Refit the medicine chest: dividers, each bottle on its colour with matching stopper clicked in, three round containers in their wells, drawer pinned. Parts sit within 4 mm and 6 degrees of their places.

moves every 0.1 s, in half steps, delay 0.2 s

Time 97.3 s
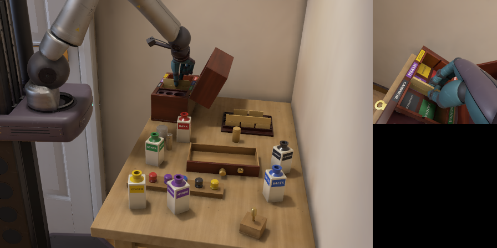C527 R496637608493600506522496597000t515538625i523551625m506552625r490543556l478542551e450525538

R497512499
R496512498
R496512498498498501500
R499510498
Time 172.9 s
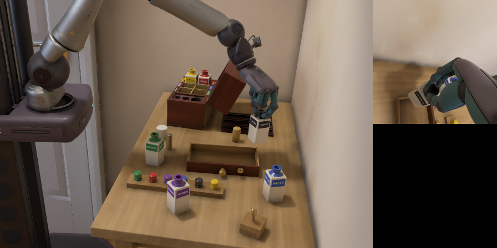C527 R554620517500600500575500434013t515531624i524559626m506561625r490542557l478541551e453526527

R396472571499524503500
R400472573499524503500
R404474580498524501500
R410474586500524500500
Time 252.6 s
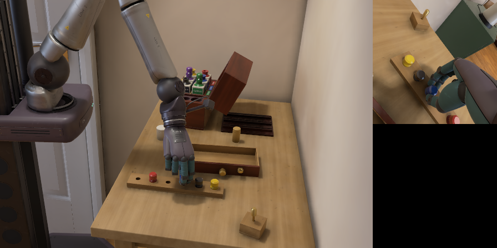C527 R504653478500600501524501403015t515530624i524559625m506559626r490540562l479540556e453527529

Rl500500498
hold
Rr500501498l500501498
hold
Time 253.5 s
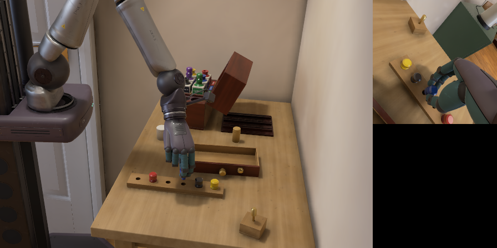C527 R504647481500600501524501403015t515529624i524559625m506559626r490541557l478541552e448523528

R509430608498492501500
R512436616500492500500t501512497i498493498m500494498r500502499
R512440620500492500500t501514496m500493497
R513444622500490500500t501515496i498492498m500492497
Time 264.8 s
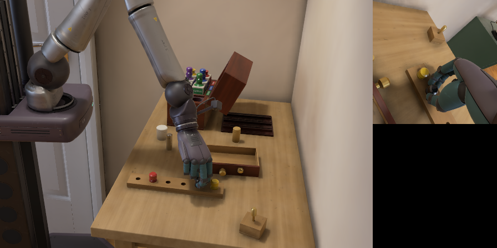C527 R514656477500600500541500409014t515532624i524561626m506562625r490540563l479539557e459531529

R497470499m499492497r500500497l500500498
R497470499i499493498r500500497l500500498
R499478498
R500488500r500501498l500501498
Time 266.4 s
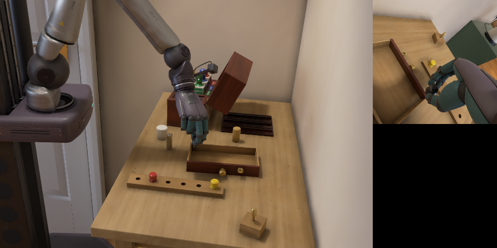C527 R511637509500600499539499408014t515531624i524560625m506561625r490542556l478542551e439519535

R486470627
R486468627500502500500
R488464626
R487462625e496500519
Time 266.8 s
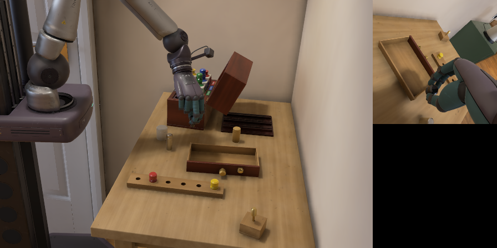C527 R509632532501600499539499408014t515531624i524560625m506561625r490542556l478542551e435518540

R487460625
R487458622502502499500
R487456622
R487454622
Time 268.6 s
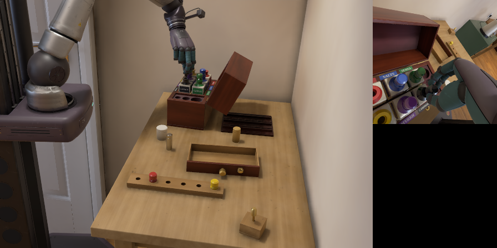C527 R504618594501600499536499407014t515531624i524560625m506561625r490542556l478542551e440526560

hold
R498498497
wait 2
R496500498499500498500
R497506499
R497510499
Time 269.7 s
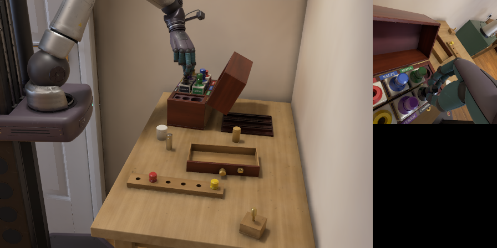C527 R505620593502600498536498407014t515531624i524560625m506561625r490542556l478542551e440526560

R497510499
R497508499
R499506498
hold
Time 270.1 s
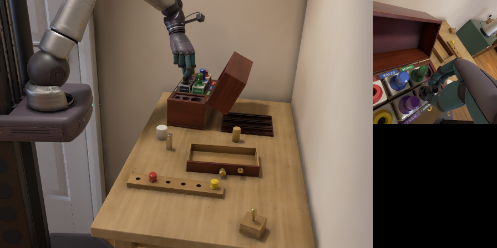C527 R504622593502600498536498407014t515531624i524560625m506561626r490543556l478542551e441527561

hold
Rt500508498i499496499m500496498
Rt500501500i500499500m500499500
Rt500498500i500502500m500502500
Rt500496500i500504500m500504500
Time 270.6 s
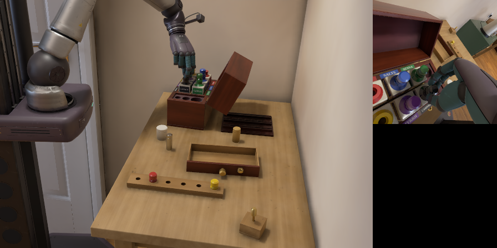C527 R505622593502600498536498407016t514530625i524561626m506562626r490543556l478542551e441527561

Rt500495500i500507500m500506500r500499502l500499502
Rm500505500r500498504
Rt501499500i500503500m500502500r500497505l501498505
Rr500499506l500499503
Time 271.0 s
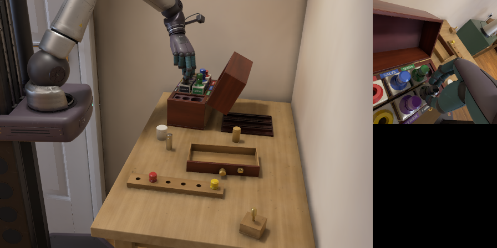C527 R505623593502600498536498407026t514526624i524567626m506567626r490542558l478541553e441527561

hold
Rr500500504l500500502
hold
Rr500500502
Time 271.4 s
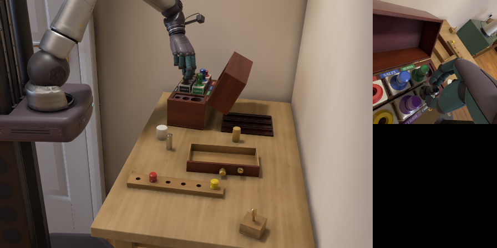C527 R505623593502600498536498407026t515526624i524567625m506567626r490540564l478539557e441527561

Rl501500502
Rr500500501
R498496497t500496500i500504500m500504500
R498478497t500490500i500510500m500510500l500500501
R497458492
R500448467
R502454432
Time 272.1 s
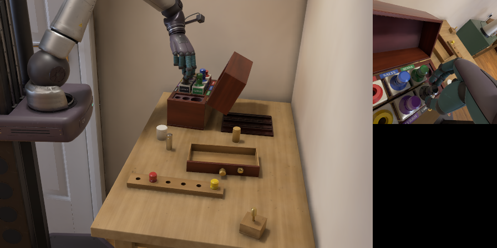C527 R505621593502600498536498407038t515520625i524574626m506574626r490540566l479539559e440526560

R507472399
R508492381500498500500e473470439
R509508373e477476441
R509518373
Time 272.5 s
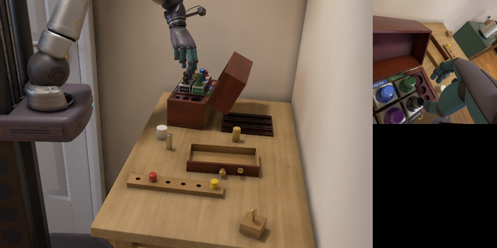C527 R505614581502600499537498407046t515516624i524577625m506577626r490540566l479539559e435521551

R511522372
R514526373
R517526373500498500500
R518528375
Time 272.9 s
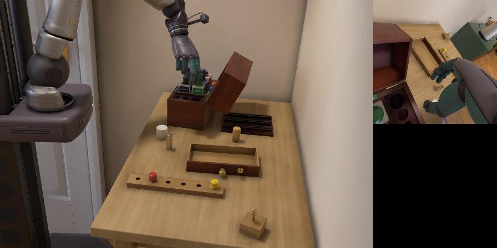C527 R508618557502600499537498407046t515516624i524577625m506577626r490540566l479539559e432518543

R518528375
R521530376
R521532376500498500500
R523532376
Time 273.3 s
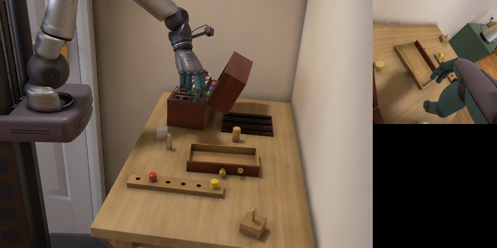C527 R511623538501600499538498408046t515516624i524577625m506577626r490540566l479539559e432517539

R523532376
R523532376
R523534376500500500500
R524534378
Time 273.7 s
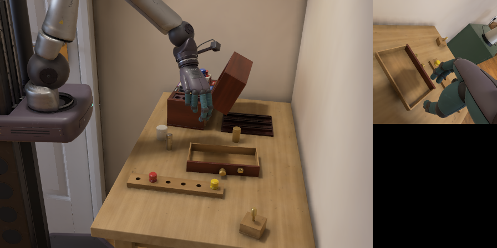C527 R516629516501600499539499408046t515516624i524577625m506577626r490540566l479539559e437518535

R525538380500498500500
R524540381e555526460
R523546383502498499500e558530456
R521552387e562536456
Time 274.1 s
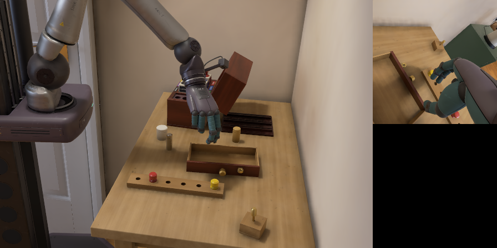C527 R520635495500600499540499408046t515516624i524577625m506577626r490540566l479539559e446522530

R517554411
R512552438500500500500
R506536468
R500518486
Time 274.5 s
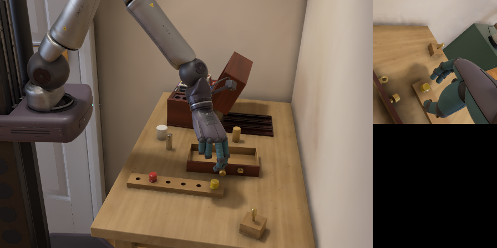C527 R524644477500600500540500408046t515516624i524577625m506577626r490540566l479539559e455528524

hold
hold
hold
hold
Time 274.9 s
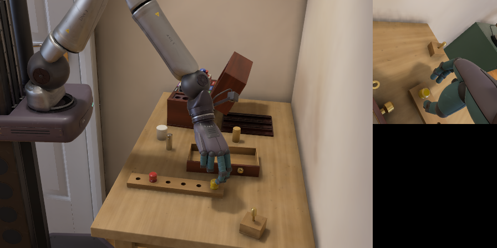C527 R524648475500600500540500408046t515516624i524577625m506577626r490540566l479539559e457530523

hold
hold
R498498501
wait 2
R498516504t500506500i500495500m500495500
R498532504500498500500
R498542504i500495500m500494500
R498538501t500504500i500495500m500494500
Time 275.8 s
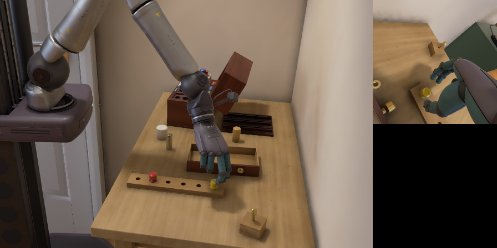C527 R524650475500600500540500409038t515520624i524574626m506574626r490540566l479539559e459531524

R498526501t500504500i500495500m500494500
Rt500504500i500494500m500494500
Rt500504500i500494500m500494500
Rt500504500i500494500m500494500
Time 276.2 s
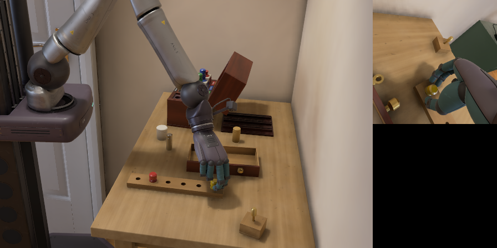C527 R524656476500600500541500409026t515525625i524567626m506566626r490540566l479539559e463534526

Rt500505500i500494500m500494500
Rt500505500i500494500m500494500
Rt500505500i500494500m500500499
Rt500502499i500498499m500498499
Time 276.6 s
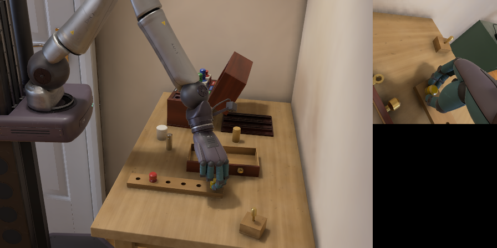C527 R524656476500600500541500409017t515529625i524561626m506561626r490540566l479539559e463534526

Rt500508498i499497499m500495498r500500499l500500499
Rt501513496i498495497m500492497r500500497l500500497
Rt501512497i499495498m500494498l501500497
R497498499i499495498r500500497
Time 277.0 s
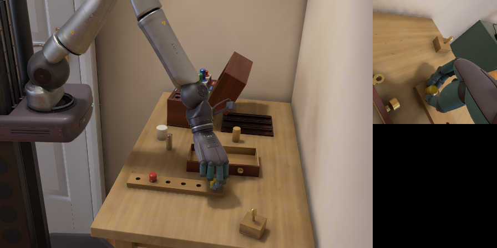C527 R524656476500600500541500409015t515530625i524560626m506560626r490540565l478539558e463534526

R497488499r500500497l501501498
R497478499l500500498
R499470498r500500497l500500498
R497470499m500494497r500500497l500500498
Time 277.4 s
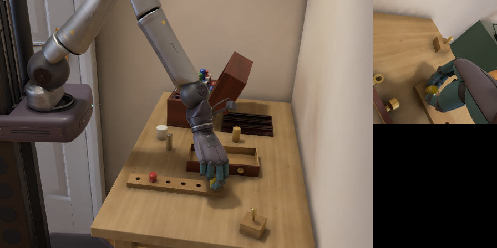C527 R524653476500600500541500409015t515530625i524560625m506560626r490540561l479540555e462533526

R499478498t501512496l500501498
Ri499494498m499493497r500501497l500501498
Rt501513496l500501498
R498498501
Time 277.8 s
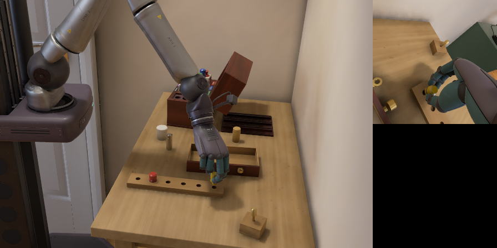C527 R524650475500600500541500409014t515530624i524560625m506560625r490541558l479541552e459531525

Rr499501499l500501499
hold
R497488507
R495472522500498500500r500502499
R491454549500496500500
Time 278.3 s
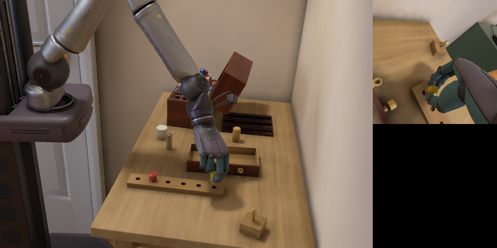C527 R524650476500600500541500409014t515530624i524560625m506560625r490542556l478542551e459531525

R484444579500492500500
R479440601500490500500e433458526
R478442614500488500500
R477446617500488500500t501514496
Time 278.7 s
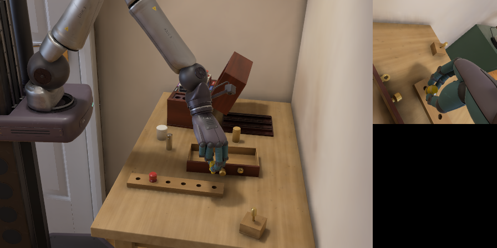C527 R523642485500600500544500410014t515530624i524560625m506560625r490543556l478542551e450524529

R478450618500488500500i498493498m500493497
R476454619500486500500
R478454618500486500500
R476456619500488500500
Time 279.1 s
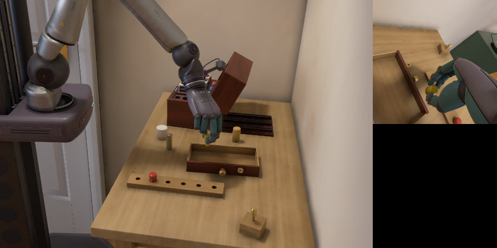C527 R519633506501600500550499413014t515530624i524560625m506560625r490543556l478542551e439519533

R476456619500488500500
R477458621500488500500
R477458621500486500500
R477458621501486502500
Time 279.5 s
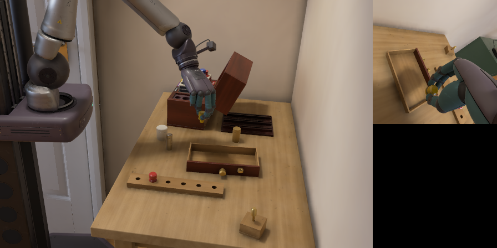C527 R516626527501600499557499418014t515530624i523560625m506560625r490543556l478542551e430516536

R477458621501486502500
R479460620500486500500
R480460622500484500500
R481464623500484500500
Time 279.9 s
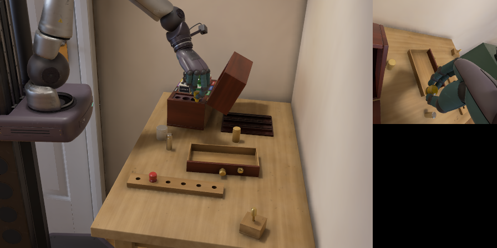C527 R512618548500600499563499423014t515530624i523560625m506560625r490543556l478542551e427515538

R482464625500482500500
R484466624500482500500
R487468625500480500500
R489474625500478500500
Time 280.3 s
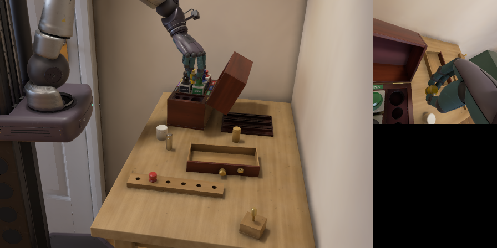C527 R509612570501600498571498429014t515530624i523560625m506560625r490543556l478542551e427516542

R494478625500474500500e529518534
R498488627500470500500e536522539
R504498625500468500500
R505516620500468500500t500514496
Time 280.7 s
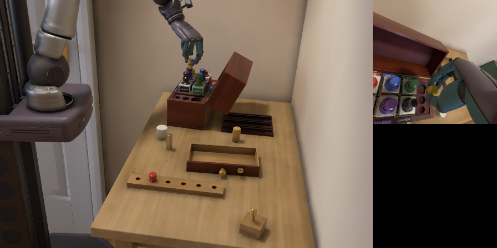C527 R508608593501600498580498440014t515530624i523560625m506560625r490543556l478542551e432519549

R508536609500470500500
R505550582500476500500
R502554548500484500500
R500544522
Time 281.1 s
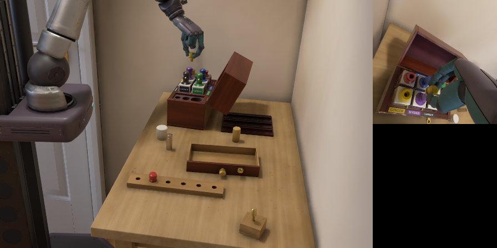C527 R510611613501600497590498456014t515530624i523559625m506560625r490543556l478542551e439525558

hold
R499510498
hold
hold
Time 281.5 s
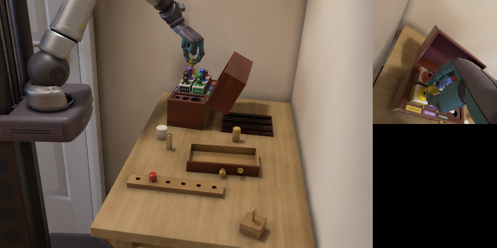C527 R510619618501600497592498460014t515530624i523559625m506560625r490543556l478542551e441527561

hold
hold
hold
R498496497
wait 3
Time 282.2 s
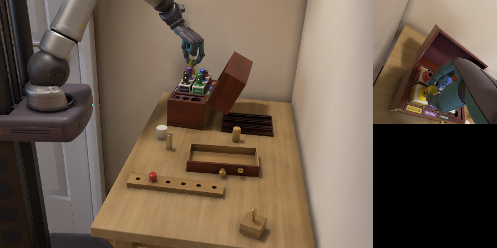C527 R510619618501600497592498460014t515530624i523559625m506560625r490543556l478542551e441527561

R498498497
R498502494502500499500
R499506491504500500500
R498508494
R500510496
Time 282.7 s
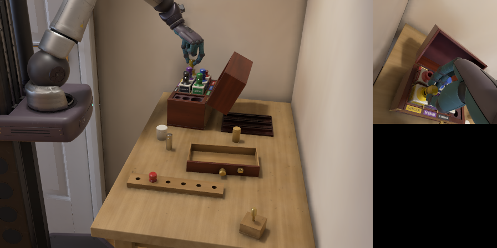C527 R510619617501600498592498460014t515530624i523559625m506560625r490543556l478542551e441526560

R498510497
R499512498
R497510499
R497510499
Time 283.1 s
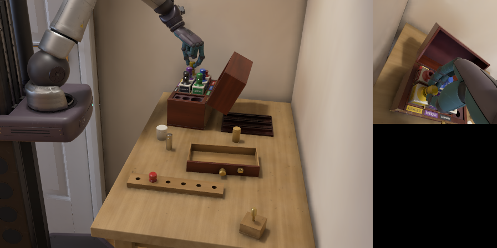C527 R510621617501600499592499460014t515530624i523559625m506560625r490543556l478542551e441527560

R496506498
hold
hold
Rt500511497i499495498m500495498
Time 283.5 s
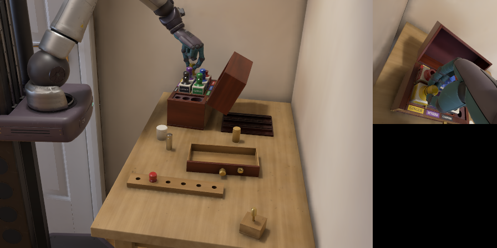C527 R510623617501600499592499460015t515530624i524560625m506560625r490543556l478542551e441527561

Rt500504499i500498499m500498499
Rt500499500i500501500m500501500
Rt500497500i500503500m500503500
Rt500495500i500505500m500505500
R499500498
R499498498t500499500i500505500m500504500r500499502l500499501
Ri500503500r500498504l501498503
Rr500497505l501498506
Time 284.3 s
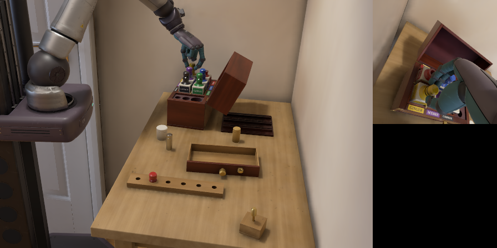C527 R510623617501600499592499460025t515525624i524565625m506565625r490543556l478542551e441527561

Rr500499506l501498504
Rl500500502
Rr500501503l500500502
Rr500500502
